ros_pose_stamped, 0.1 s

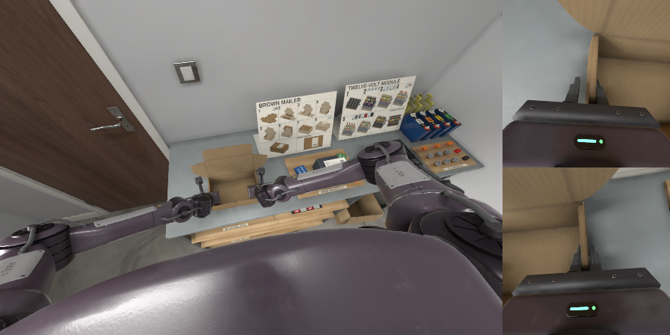R 466 -119 28, 59 -1 -81, -2 -100 -1, 9. L 469 112 29, 56 -3 -83, -3 -100 1, 23. Base. Head -12 58. Camera 123 -15 778, 52 -11 -85, -21 -98 0
right_pose: {position: {x: 0.4658, y: -0.1191, z: 0.0278}, orientation: {x: -0.951, y: 0.013, z: -0.310, w: 0.000}}
right_gripper: {position: 0.0093}
left_pose: {position: {x: 0.4693, y: 0.1122, z: 0.0288}, orientation: {x: 0.956, y: -0.014, z: 0.293, w: 0.009}}
left_gripper: {position: 0.0229}
base: {forward: 0.0000, left: 0.0000, turn_left: 0.000}
head: {pan: -0.211, tilt: 1.012}

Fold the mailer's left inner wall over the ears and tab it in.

right_pose: {position: {x: 0.4669, y: -0.1254, z: 0.0245}, orientation: {x: -0.949, y: 0.015, z: -0.315, w: -0.006}}
right_gripper: {position: 0.0068}
left_pose: {position: {x: 0.4706, y: 0.1198, z: 0.0274}, orientation: {x: 0.953, y: -0.013, z: 0.301, w: 0.007}}
left_gripper: {position: 0.0199}
